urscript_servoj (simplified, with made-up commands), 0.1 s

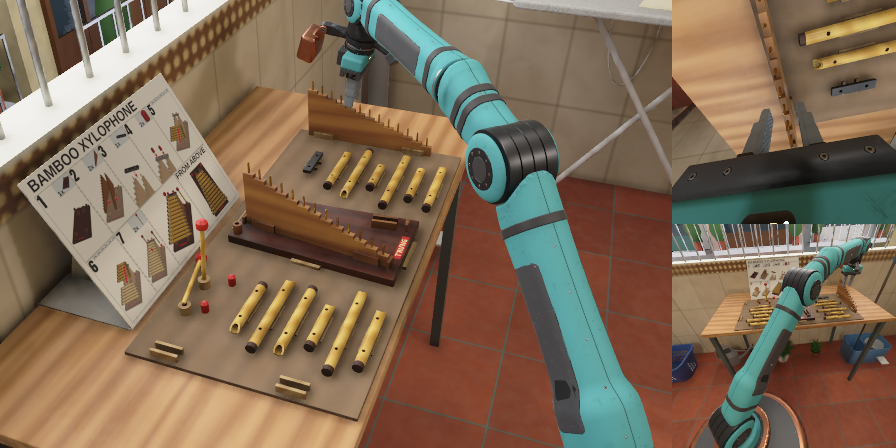R joints 60 41 46 6 87 -48, 586 -848 904, 14 -3 -99, 20 98 0, 32. Camera 432 609 1646, 10 -79 -60, -99 -13 0
servoj([1.0395, 0.7198, 0.7964, 0.1058, 1.5218, -0.8351])
rq_move(181)

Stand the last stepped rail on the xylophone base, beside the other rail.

servoj([1.0392, 0.7091, 0.8627, 0.1060, 1.4653, -0.8411])
